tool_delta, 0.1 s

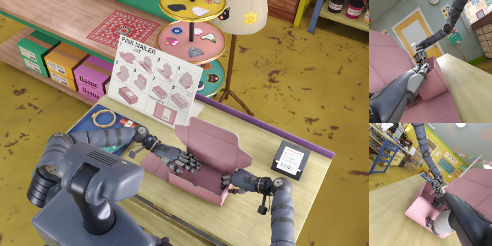R 184 1287 755, -36 91 20, -80 -41 43, 10, tips 16 42 122, 23 67 124, 6 67 123, -10 40 65, -21 39 57. L -10 1328 848, 40 84 -37, -79 52 33, 29, tips 52 -105 74, 27 -143 97, 4 -153 102, -18 -145 98, -40 -123 85. Base. Camera 2190, 1 76 64, 100 -1 0

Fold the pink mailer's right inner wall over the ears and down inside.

R498502501500501500490t504528486i499492498m500492498r500500498l501501499 L499511513498506496499t497499501i500500500m500500500r500500500l499505505 B500500500
